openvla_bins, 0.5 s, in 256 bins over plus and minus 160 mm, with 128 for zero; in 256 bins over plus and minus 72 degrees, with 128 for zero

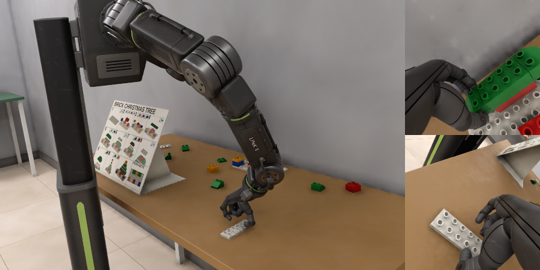R 93 234 1016, 8 96 26, -70 -13 70, 28, tips 13 11 90, 13 67 91, 5 37 62, -8 34 55, -18 33 50. L 208 71 1498, 9 96 26, -74 23 -63, 30, tips 13 -16 104, 20 -58 105, 6 -59 105, -9 -36 47, -18 -35 43. Base. Camera 506, -8 -96 -25

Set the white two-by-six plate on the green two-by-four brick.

128 138 131 128 128 128 89 128 128 128 128 128 128 128 128 128 128 128 128 128 128 128 123 92 118 129 135 130 178 128 139 128 128 117 128 128 117 129 128 130 132 128 129 132 128 128 128
